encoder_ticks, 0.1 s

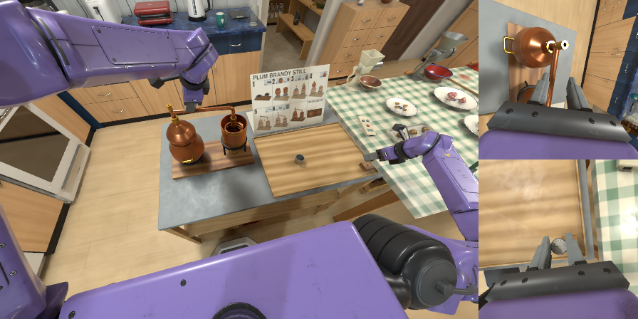R joints 128 118 52 87 63 76 -52, 363 -680 854, 41 1 -91, 3 -100 0, 30. L joints 142 -2 43 82 99 78 128, 585 40 1106, 45 26 -86, 89 -7 45, 36. Torso joints 747. Base. Camera 117 -18 1449, 52 -12 -84, -23 -97 0
3504,3393,2644,3034,2769,2917,1460,30,3667,2025,2543,2984,3178,2931,3505,36,747,0,0,2048

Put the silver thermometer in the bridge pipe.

3474,3400,2686,3178,2707,2958,1584,21,3716,2134,2523,3056,3163,2907,3430,38,747,0,0,2048
